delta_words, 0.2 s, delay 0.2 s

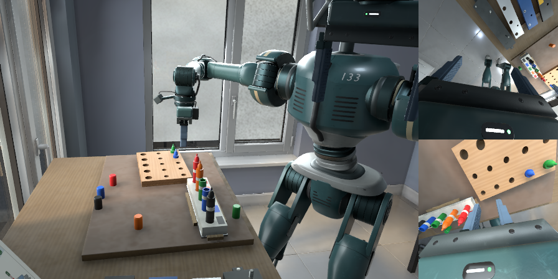R -68 359 984, -1 100 -1, -8 1 100, 35. L 206 86 417, 0 100 0, -71 0 70, 110. Base. Camera 509, 1 34 94, 100 -4 0

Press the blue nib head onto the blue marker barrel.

R left 27 down 31 away 93 tipaway 1 L right 0
